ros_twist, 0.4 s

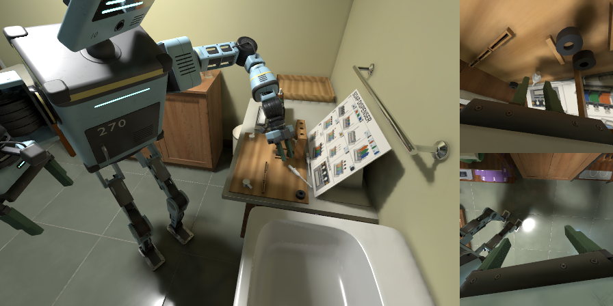R 363 -273 296, 10 12 -99, 75 -66 -1, 110. L 514 440 63, 58 -16 -80, 25 97 -1, 30. Base. Camera 823 -210 657, -54 54 -64, 72 70 -1

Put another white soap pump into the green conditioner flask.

right_twist: {linear: {x: 0.000, y: 0.000, z: 0.000}, angular: {x: 0.00, y: 0.00, z: 0.00}}
right_gripper: {position: 0.110}
left_twist: {linear: {x: 0.000, y: 0.000, z: -0.006}, angular: {x: 0.01, y: 0.00, z: 0.01}}
left_gripper: {position: 0.030}
cmd_vel: {linear: {x: 0.000, y: 0.000}, angular: {z: 0.000}}
